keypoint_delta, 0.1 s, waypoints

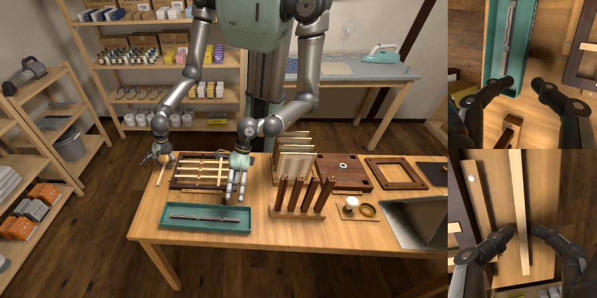R -325 771 718, -13 99 -9, -99 -12 8, 22, tips 0 -21 145, 23 102 129, 0 19 146, -23 102 129. L 4 670 507, -25 91 -33, -2 34 94, 22, tips 0 21 145, 23 -102 129, 0 -19 147, -23 -100 132. Base. Camera 794, -3 69 73, 100 4 0

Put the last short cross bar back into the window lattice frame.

R501503501502501497494500498t500500500i500499500m500501500r500500500 L501500500499502504499499495t500500500i500501501m500499500r500496496 B500500500
